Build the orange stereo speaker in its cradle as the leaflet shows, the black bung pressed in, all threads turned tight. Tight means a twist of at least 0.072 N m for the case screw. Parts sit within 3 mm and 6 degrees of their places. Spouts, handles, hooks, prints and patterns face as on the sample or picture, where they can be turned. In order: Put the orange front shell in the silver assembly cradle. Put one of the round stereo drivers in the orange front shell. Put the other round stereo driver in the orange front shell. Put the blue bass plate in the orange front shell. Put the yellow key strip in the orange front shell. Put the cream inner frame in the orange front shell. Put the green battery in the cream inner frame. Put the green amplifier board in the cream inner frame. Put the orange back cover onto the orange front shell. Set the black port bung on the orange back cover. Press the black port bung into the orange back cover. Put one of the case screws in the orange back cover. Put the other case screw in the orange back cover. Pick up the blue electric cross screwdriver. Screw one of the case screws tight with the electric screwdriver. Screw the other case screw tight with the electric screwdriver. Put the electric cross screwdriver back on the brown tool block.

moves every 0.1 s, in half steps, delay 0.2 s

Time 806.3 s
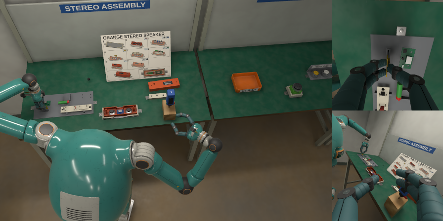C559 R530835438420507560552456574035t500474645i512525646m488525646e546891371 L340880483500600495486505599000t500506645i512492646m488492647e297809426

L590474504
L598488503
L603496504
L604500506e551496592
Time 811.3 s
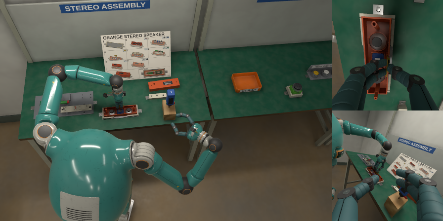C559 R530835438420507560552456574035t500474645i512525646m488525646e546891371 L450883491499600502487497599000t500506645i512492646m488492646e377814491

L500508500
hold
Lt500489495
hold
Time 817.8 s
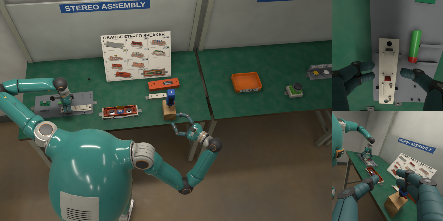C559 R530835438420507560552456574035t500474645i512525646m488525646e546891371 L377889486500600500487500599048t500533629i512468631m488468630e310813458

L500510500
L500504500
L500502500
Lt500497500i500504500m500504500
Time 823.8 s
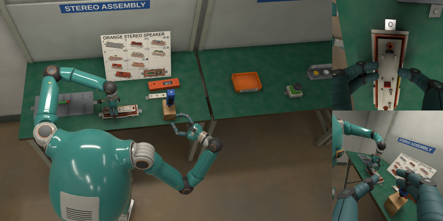C559 R530835438420507560552456574035t500474645i512525646m488525646e546891371 L443888483500600502486498599034t500527630i512476631m488476630e370816491

L500502500
hold
hold
Lt500497499i500502500m500502500
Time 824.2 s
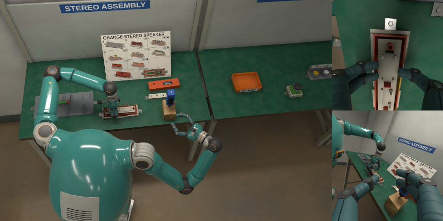C559 R530835438420507560552456574035t500474645i512525646m488525646e546891371 L443889483500600502486498599034t500527630i512476631m488476630e370816491

Lt500501500i500501500m500501500
Lt500502500i500498500m500498500
Lt500503500i500497500m500497500
Lt500505500i500493500m500494500
Lt500503500i500495500m500495500
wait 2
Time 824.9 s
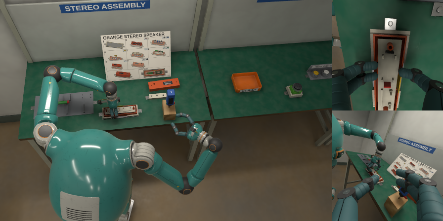C559 R530835438420507560552456574035t500474645i512525646m488525646e546891371 L443889483500600502486498599040t500530630i512473631m488473631e370816491

hold
hold
L500494500
L500486500
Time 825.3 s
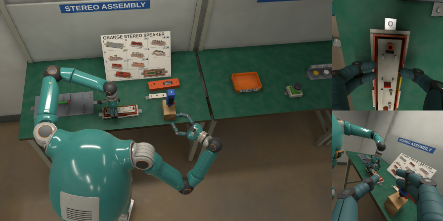C559 R530835438420507560552456574035t500474645i512525646m488525646e546891371 L443889483500600502486498599045t500532630i512470631m488470631e370816491

L500476500500502500500
L497468500500504500500t500498500i500504500m500504500
L490462502500510500500t500490500i500512500m500512500
L482460503500518500500t500493500i500511500m500511500
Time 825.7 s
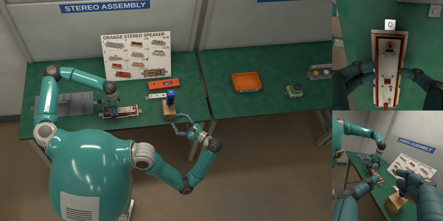C559 R530835438420507560552456574035t500474645i512525646m488525646e546891371 L443886483500600502487498599045t500532630i512470631m488470631e370815491

L475468505500528500500i500505500m500505500
L471478507500534500500t500498500i500503500m500503500
L468488507497536500500e465494495
L466494506499536502500t500497500e468496495
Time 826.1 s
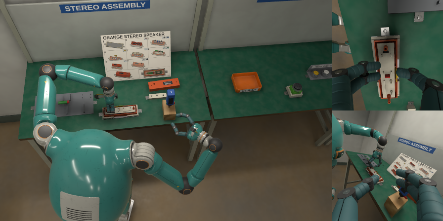C559 R530835438420507560552456574035t500474645i512525646m488525646e546891371 L440878484501600502500498600028t500525630i512480631m488480631e365811490

L466498506500536500500t500500499e465502495
L466502506500538500500t500498499i500502499m500502499e464502494
L468500507500538500500t500497500i500500499m500501500e467502493
L468500507500536500500t500497499i500502499m500502499
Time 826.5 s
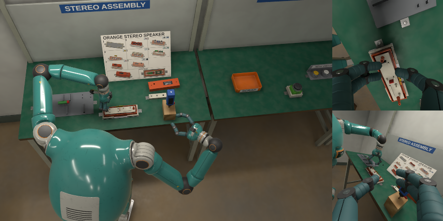C559 R530835438420507560552456574035t500474645i512525646m488525646e546891371 L433876485501600501527499596024t500522630i512481631m488481631e358811488

L468500507500536500500t500498500i500499500m500499500
L466500506500538500500
L466500506500538500500
L468500507500536500500
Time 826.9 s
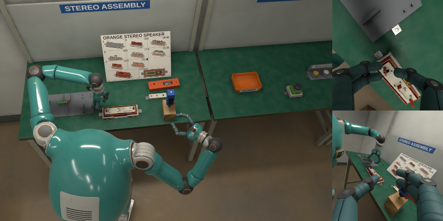C559 R530835438420507560552456574035t500474645i512525646m488525646e546891371 L425876486501600500553499585020t500520629i512482630m488483630e350811487

L468500507500536500500
L469500506500536500500
L468500505500536500500
L466500506500538500500
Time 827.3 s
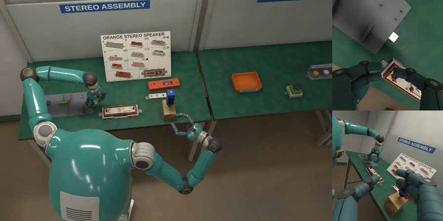C559 R530835438420507560552456574035t500474645i512525646m488525646e546891371 L418876488501600500575499566021t500519629i512481630m488481630e343813484

L466500506500538500500
L468500507500536500500e471498484
L468500507500536500500e473492483
L468500507500538500500e473496483
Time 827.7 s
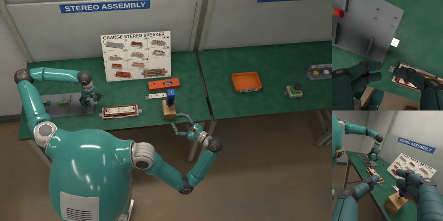C559 R530835438420507560552456574035t500474645i512525646m488525646e546891371 L411876489501600500591499542021t500519629i512481630m488481630e336814481

L468500507500538500500e470504483
L466500506500536500500e473504483
L466498506500536500500
L468500507500538500500
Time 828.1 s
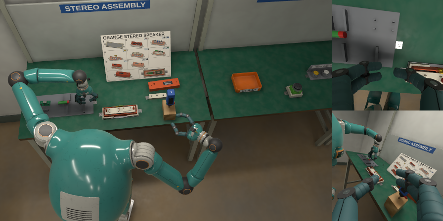C559 R530835438420507560552456574035t500474645i512525646m488525646e546891371 L404877490501600499599499515021t500519629i512481630m488481630e330813477

L468502507500538500500
L468500507500536500500
L466500506500536500500
L468500507500538500500
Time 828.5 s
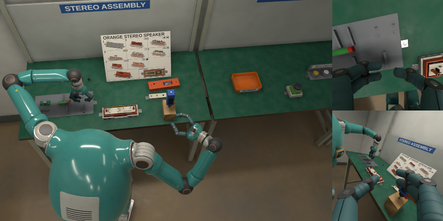C559 R530835438420507560552456574035t500474645i512525646m488525646e546891371 L396876492500600499599500487021t500519629i512481630m488481630e324814473

L468500507502538501500
L466500506502536501500
L468500505500536500500
L468500507500538500500
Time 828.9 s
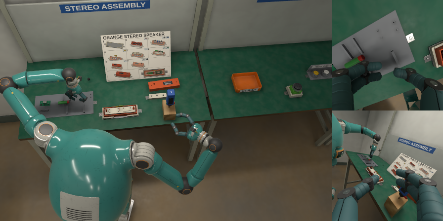C559 R530835438420507560552456574035t500474645i512525646m488525646e546891371 L389876493500600499592500460021t500519629i512481630m488481630e319814469

L468500507500538500500
L468500507500536500500
L466500506500536500500
L466500506500538500500
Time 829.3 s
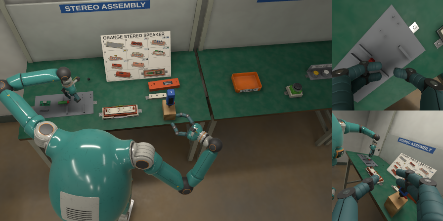C559 R530835438420507560552456574035t500474645i512525646m488525646e546891371 L382876494499600499577500436021t500519629i512481630m488481630e314814464

L468502507501538498500
L468508507501536498500e482494475
L468516507502536501500e488492480
L469522506502536501500e487500481
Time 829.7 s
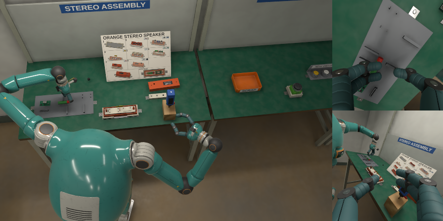C559 R530835438420507560552456574035t500474645i512525646m488525646e546891371 L374877496500600500556500417021t500519629i512481630m488481630e310814459

L469528506500536500500e486508483
L469532506500534500500e487506484
L476532504500526500500e492504488
L485528503500518500500
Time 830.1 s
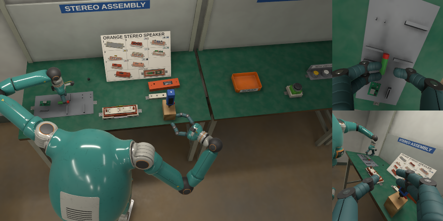C559 R530835438420507560552456574035t500474645i512525646m488525646e546891371 L368881497499600500531500405021t500519629i512481630m488481630e307814454

L492520504500510500500
L496512502500504500500
L500506500
L501502498
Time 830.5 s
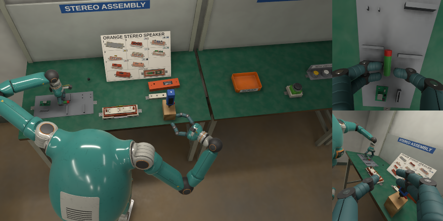C559 R530835438420507560552456574035t500474645i512525646m488525646e546891371 L363887498499600500517500401021t500519629i512481630m488481630e306815453

hold
hold
L500502500
L500506500
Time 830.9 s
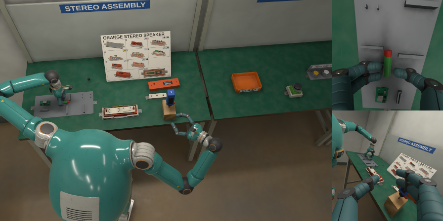C559 R530835438420507560552456574035t500474645i512525646m488525646e546891371 L363888497499600500516500401021t500519629i512481630m488481630e306815453

L500514500503500500500
L500520500
L500524500
L500524500
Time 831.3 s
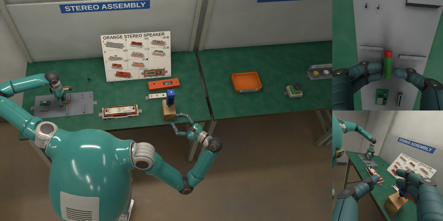C559 R530835438420507560552456574035t500474645i512525646m488525646e546891371 L363890498499600501516501401021t500519629i512481630m488481630e306816453

L500520500
L500512500
hold
hold
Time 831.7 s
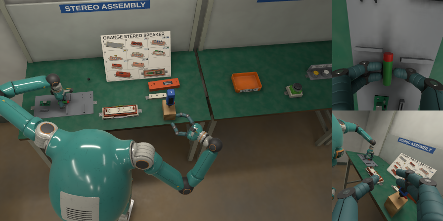C559 R530835438420507560552456574035t500474645i512525646m488525646e546891371 L363895497499600501516501401021t500519629i512481630m488481630e306817454

Lt500496500i500504500m500504500
hold
Lt500496500i500504500m500505500
Lt500501500i500505500m500505500
Lt500500499i500501500m500501500
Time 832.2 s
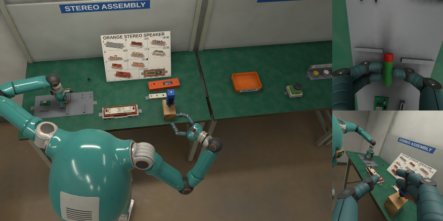C559 R530835438420507560552456574035t500474645i512525646m488525646e546891371 L363895498499600501516501401015t500517629i512484630m488484630e306817454

Lt500498498i500501499m500501499
Lt500495497i500502498m500502498
hold
Lt500495498i500504498m500504498
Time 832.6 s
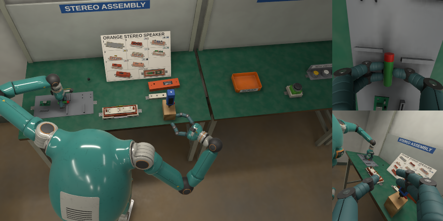C559 R530835438420507560552456574035t500474645i512525646m488525646e546891371 L363895498499600501516501401015t500517629i512485630m488485631e306817454

Lt500496499
Lt500497499i500502499m500502499
Lt500498499
hold
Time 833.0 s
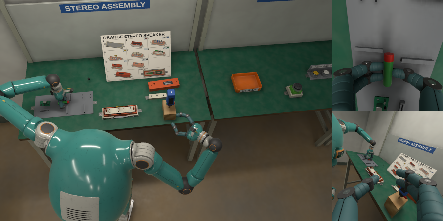C559 R530835438420507560552456574035t500474645i512525646m488525646e546891371 L363895498499600501516501401013t500516629i512486630m488485630e306817454

hold
L500496500
L503488500
L510472498
L519460495
L536452491
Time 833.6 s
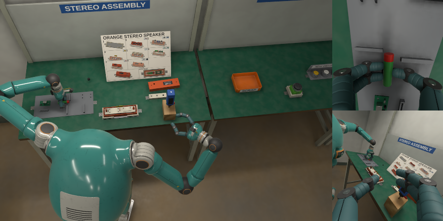C559 R530835438420507560552456574035t500474645i512525646m488525646e546891371 L364894498499600501516502401014t500516629i512485630m488485630e306817454

L556450489
L575460484
L588474482497502500500e547500559
L596486481t500496499i500503499m500503499e559502567
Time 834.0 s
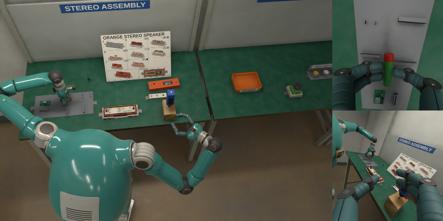C559 R530835438420507560552456574035t500474645i512525646m488525646e546891371 L372884496499600502516502401014t500516629i512485630m488485630e308816457

L602496480i500504499m500504499e568506569
L603502479t500497499i500503499m500503499e579506568
L602500480500502500500
L602500480
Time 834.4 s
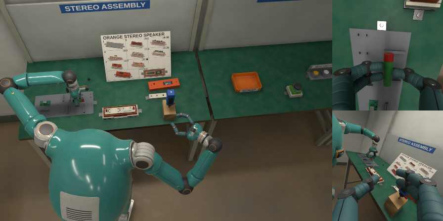C559 R530835438420507560552456574035t500474645i512525646m488525646e546891371 L392880492499600501515501401013t500516629i512486630m488485630e321816471

L602500480
L602498480
L600498479
L595500479500502497500e595498524
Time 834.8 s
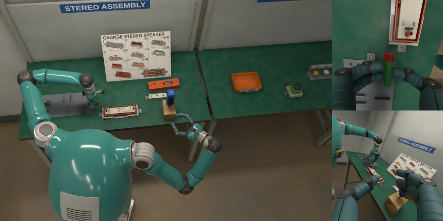C559 R530835438420507560552456574035t500474645i512525646m488525646e546891371 L415880488499600501514501401013t500516629i512486630m488486630e341818485

L585504482
L564510488
L540514492500500500500
L518512497
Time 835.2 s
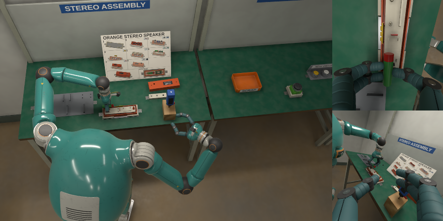C559 R530835438420507560552456574035t500474645i512525646m488525646e546891371 L436880484500600501514501401013t500516629i512486630m488486630e362819491

L506510499
L500508500
hold
hold
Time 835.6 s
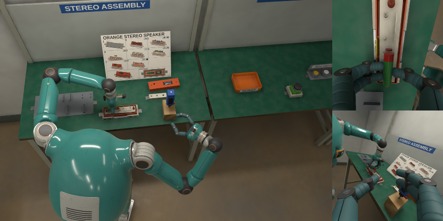C559 R530835438420507560552456574035t500474645i512525646m488525646e546891371 L442883483500600501514501401013t500516629i512486630m488486630e368821492

hold
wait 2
L500504500
L500508500
L500510500
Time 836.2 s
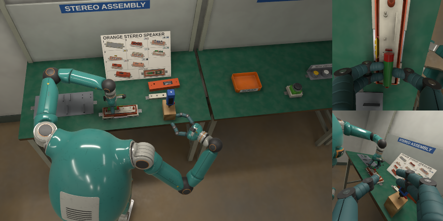C559 R530835438420507560552456574035t500474645i512525646m488525646e546891371 L442884483500600501514501401013t500516629i512486630m488486630e368821492

L500510500500498500500
L500508500
L500506500
hold
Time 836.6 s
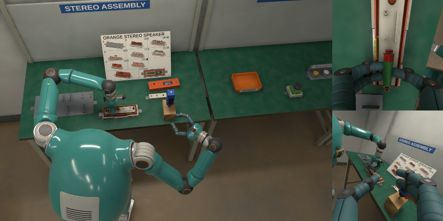C559 R530835438420507560552456574035t500474645i512525646m488525646e546891371 L442886483500600501514501401013t500516629i512486630m488486630e368822492

hold
L500504500t500494497i500504498m500505498
L500508500t500489494i500509496m500509496
L500512500499500502500t500483489i500514493m500514492
L500516500
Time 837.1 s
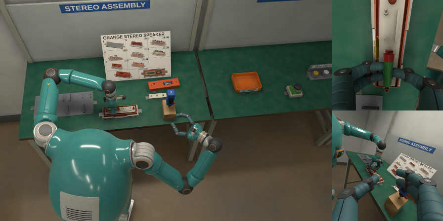C559 R530835438420507560552456574035t500474645i512525646m488525646e546891371 L442886483500600501514501401013t500516629i512486630m488486630e368822492

L500520500t500483490i500514493m500514492
L500520500500500503500m500514493
L498518499
L498516499
